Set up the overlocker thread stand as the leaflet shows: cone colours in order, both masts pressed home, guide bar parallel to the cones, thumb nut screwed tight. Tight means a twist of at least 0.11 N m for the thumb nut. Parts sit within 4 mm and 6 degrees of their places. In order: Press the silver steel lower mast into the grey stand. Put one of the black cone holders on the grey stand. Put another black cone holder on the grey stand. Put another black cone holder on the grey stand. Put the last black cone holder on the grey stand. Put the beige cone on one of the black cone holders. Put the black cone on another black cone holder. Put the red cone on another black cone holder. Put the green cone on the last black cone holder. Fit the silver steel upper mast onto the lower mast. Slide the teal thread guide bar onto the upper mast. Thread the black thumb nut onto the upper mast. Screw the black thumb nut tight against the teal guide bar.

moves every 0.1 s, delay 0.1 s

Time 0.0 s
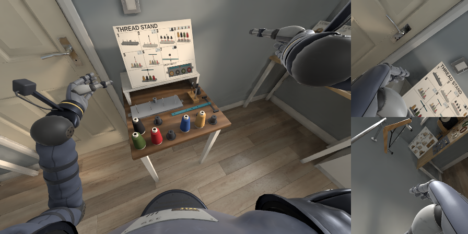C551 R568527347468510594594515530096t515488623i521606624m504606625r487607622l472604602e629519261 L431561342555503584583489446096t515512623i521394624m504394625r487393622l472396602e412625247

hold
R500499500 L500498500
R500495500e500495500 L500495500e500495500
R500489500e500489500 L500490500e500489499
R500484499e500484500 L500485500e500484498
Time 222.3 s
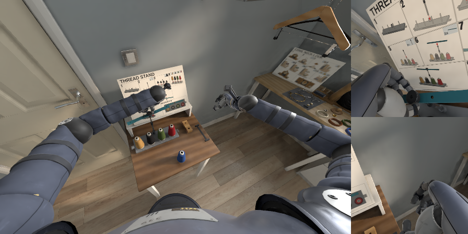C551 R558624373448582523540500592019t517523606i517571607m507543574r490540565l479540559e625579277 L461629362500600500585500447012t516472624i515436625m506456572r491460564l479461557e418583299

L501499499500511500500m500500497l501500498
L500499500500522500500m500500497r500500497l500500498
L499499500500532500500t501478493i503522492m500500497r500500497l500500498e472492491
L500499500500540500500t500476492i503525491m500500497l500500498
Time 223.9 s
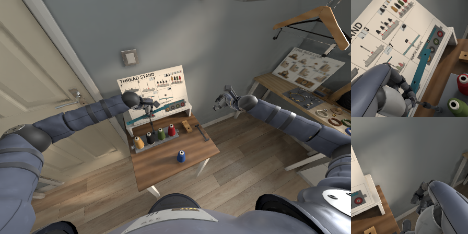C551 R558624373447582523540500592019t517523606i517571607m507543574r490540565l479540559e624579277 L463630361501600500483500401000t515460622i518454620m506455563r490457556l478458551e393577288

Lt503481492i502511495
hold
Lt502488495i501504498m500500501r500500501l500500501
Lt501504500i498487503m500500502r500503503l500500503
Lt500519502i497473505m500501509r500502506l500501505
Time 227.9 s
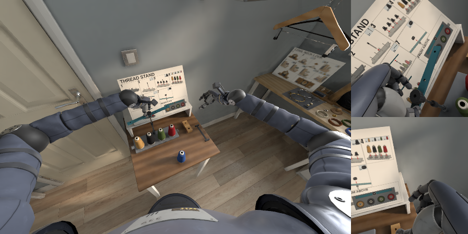C551 R535623376439579504509502600036t515512625i515582626m507543574r490540565l479540559e616582288 L459629363500600501486501401023t515479625i515427626m506456574r490460566l479461560e393576288

R455497508499482504500t500500499i500497500
R455497508500482504500t500498500i500498500
R455499508500481503500t500503500i500498500
R455502506500481503500t500505500i500493499
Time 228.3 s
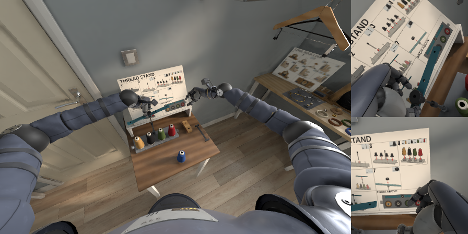C551 R516621379435575487482502598026t515518624i515574626m507543574r490540565l479540559e603585299 L460629363500600501486501401023t515479625i515427626m506456574r490460566l479461560e393576288

R455504505500482503500t500501500i500498500
R457508503500482503500t500502500
R463509501500485503500t500501500
R472509500501489502500
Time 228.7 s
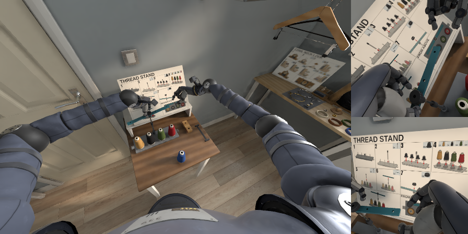C551 R497623380438572468456502590021t515521624i515571626m507543574r490540565l479540559e584589308 L460629363500600501486501401023t515479625i515427626m506456574r490460566l479461560e393576288

R485506500501494501500e481499506
R495502500e494497503
hold
R501500500500500500500
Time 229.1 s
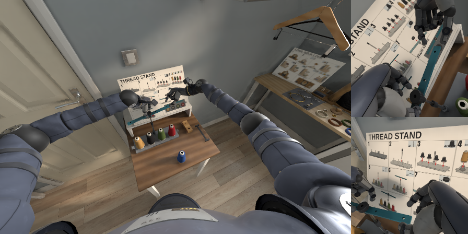C551 R489626380440571462446500584020t515522624i515571626m507543574r490540565l479540559e574589311 L460629363500600501486501401023t515479625i515427626m506456574r490460566l479461560e393576288

hold
hold
R497506498
R495511497
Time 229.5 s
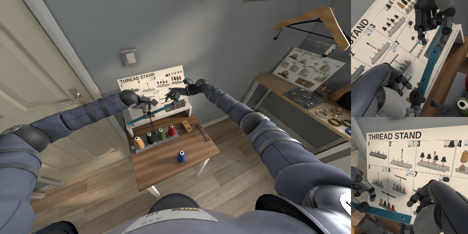C551 R489626380440571462446500584020t515522624i515571626m507543574r490540565l479540559e574589311 L460629363500600501486501401023t515479625i515427626m506456574r490460566l479461560e393576288

R495514497
R496512498
R496511498
R497509498
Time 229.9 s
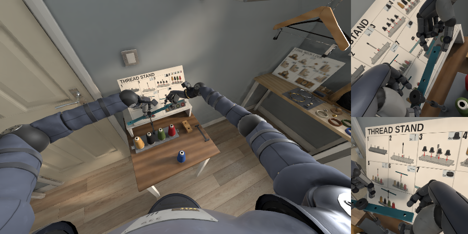C551 R487631379440571462446500584020t515522624i515571626m507543574r490540565l479540559e572591311 L460629363500600501486501401023t515479625i515427626m506456574r490460566l479461560e393576288

R499506499
hold
hold
hold
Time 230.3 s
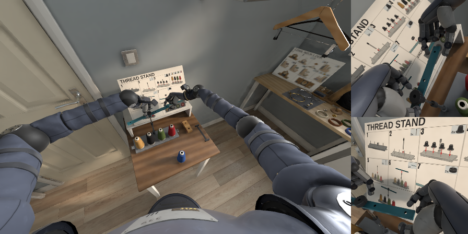C551 R487633379440571462446500584020t515522624i515571626m507543574r490540565l479540559e571592310 L460629363500600501486501401023t515479625i515427626m506456574r490460566l479461560e393576288

hold
hold
R500499500
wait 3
Rt500505500i500494500
hold
Rt500505500i500494500
Rt500504500i500494500
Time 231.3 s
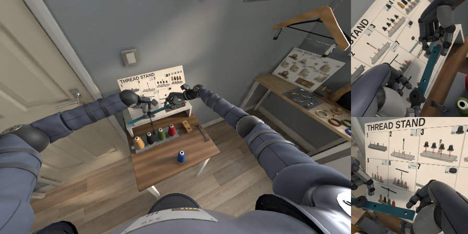C551 R487633379440571462446500584014t515526624i515566626m507543574r490540565l479540559e571592310 L460629363500600501486501401023t515479625i515427626m506456574r490460566l479461560e393576288

Rt500504500i500494500
Rt500504500i501493500
Rt500504500i501493500
Rt500501500i501497499
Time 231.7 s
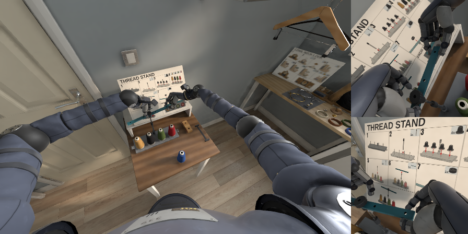C551 R487633379440571462446500584007t515530625i516561626m507543574r490540565l479540559e571592310 L460629363500600501486501401023t515479625i515427626m506456574r490460566l479461560e393576288

Rt500505498i501493497
R500500499t500510497i501489496m500500497r500500497l500500497
Rt501512497i502488496
Rt501511497i502488496m500500497r500500497
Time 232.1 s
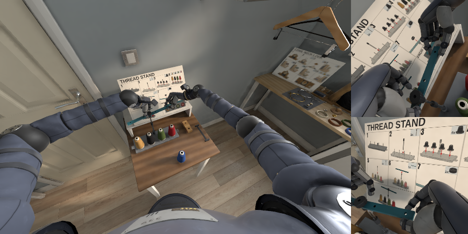C551 R487633379440571462446500584006t515531624i516559626m507543572r490540564l479540558e571592310 L460629363500600501486501401023t515479625i515427626m506456574r490460566l479461560e393576288

Rt501511497m500500497r500500497l501500498
Rm500500497l501501498
Rm500500497r500500497l501501498
Rm500500497r500500497l500500498
hold
Rm500500497r500501498l500500498 Lt500495500i500506500
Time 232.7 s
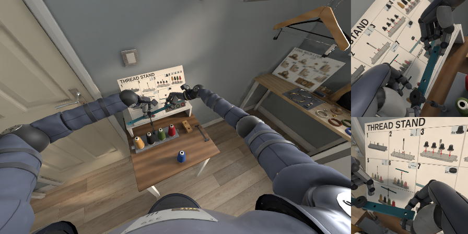C551 R487633379440571462446500584005t515531624i516559626m507543567r491540559l479540554e571592310 L460629363500600501486501401023t515479625i515427626m506456574r490460566l479461560e393576288

hold
Lt500495500i500507500
Rm500501498r499501499l500501499 Lt500495500i500507500
Lt499500500i500507500
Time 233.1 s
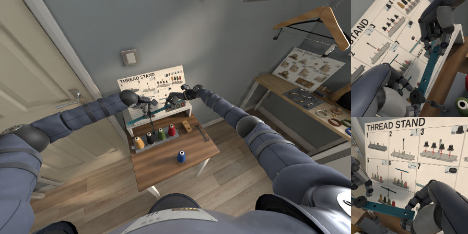C551 R487633379440571462446500584005t515531624i516559626m507544565r491541557l479540552e571592310 L460629363500600501486500401016t515475625i515433626m507456574r490460566l479461560e393576288

Lt500501500i501507500
Rt502511497r500501499l500501499 Lt500494498i501506498
L500500500t501483496i502514495m500500498r500500498l500500498
Lt502474492i503522491m500500497r500500497
Lt503472491i505524490l501500497
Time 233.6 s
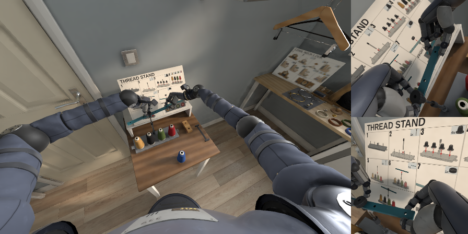C551 R487633379440571462446500584006t516531624i516559626m507545563r490542556l478542551e571592310 L459629363500600501486500401012t515474624i515439626m507456574r490460566l479461559e393576287

Lm500500497r500500497
Lt503473491i505524490m500500497r500500497l501499498
Lm500500497r500500497l501500498
Lm500500497r500500497l500500498
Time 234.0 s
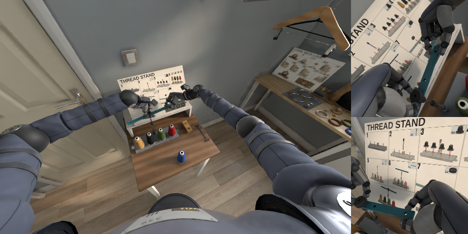C551 R487633379440571462446500584006t516531624i516559626m507545563r490542556l478542551e571592310 L459629363500600501486500401010t515473624i515439625m507456570r490460561l479460556e393576287

hold
L501499500500496500500m500500497r500499497l500500498
L501499500500489500500
L501500500500481500500m500500497l500499498
L501500500500475500500
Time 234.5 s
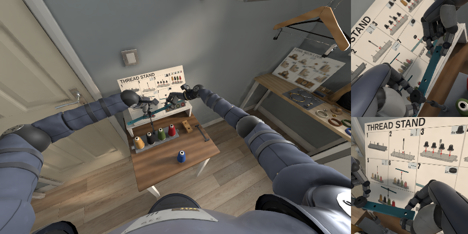C551 R487633379440571462446500584006t516531624i516559626m507545563r490542556l478542551e571592310 L460629363500600500493500400010t514473624i515439625m507456566r490459558l479460553e394577288

L501499500500472501500t506473491m500499498r499499499e518504512
L500499500500470501500
L500499500500469500500t512474491m500499499l500499499
L502499500500470500500t512474491r500499499
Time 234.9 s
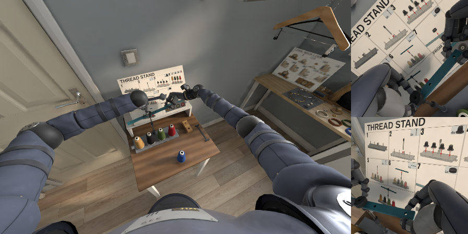C551 R487633379440571462446500584006t515531624i516559626m507545563r490542556l478542551e571592310 L459629363499600500532500405008t509471624i516441625m507455563r490459557l478459552e401579292

L503499501501476500500
R501499499
Lt515475491i503519491r500499500
R500499499 L504498502500500500500
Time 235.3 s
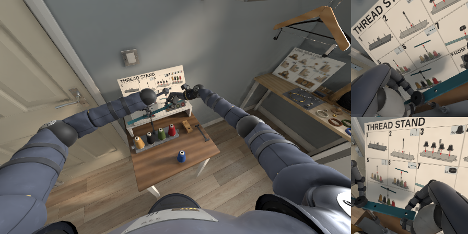C551 R487633379441571462446500584006t515531624i516559626m507545563r490542556l478542551e572592310 L459629363500600500560500420005t508469623i516443624m507455563r490458556l478458551e408581295

Lt515476491i503518492
hold
L506498503501502500500t508488497i502509497
L505498503501507500500t499500500i501500500
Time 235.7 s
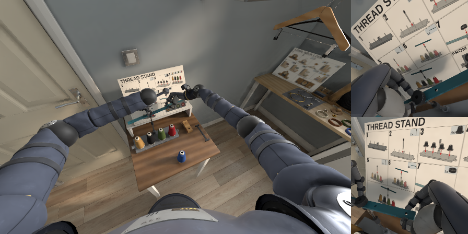C551 R487633379441571462447500584006t515531624i516559626m507545563r490542556l478542551e572592310 L459629363499600499560500420004t510469623i516444624m507455563r490457556l478458551e409581296

L505498502501512499500t500502500i500499500e491493498
L504499502500516499500t501502500i500498500e488493496
L503499501500518500500t503502500i500498499
R500499500 L501499500500519500500t505505500i499492500m500500502r500501502l500501501
